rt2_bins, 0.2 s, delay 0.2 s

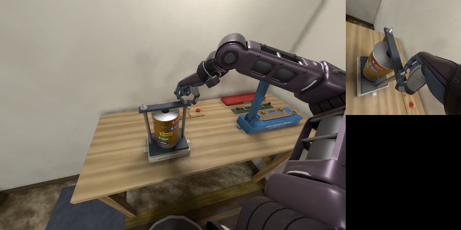R 435 -192 254, 1 1 -100, 79 61 1, 10, tips 15 23 91, 14 54 92, 5 37 53, -9 36 47, -18 35 43. Base. Head -20 42. Camera 129 -31 501, 70 -25 -67, -34 -94 0

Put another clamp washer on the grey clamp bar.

0 128 128 136 128 128 128 204 128 127 128 128 129 128 128 128 129 128 127 129 128 128 129 128 128 128 128 128
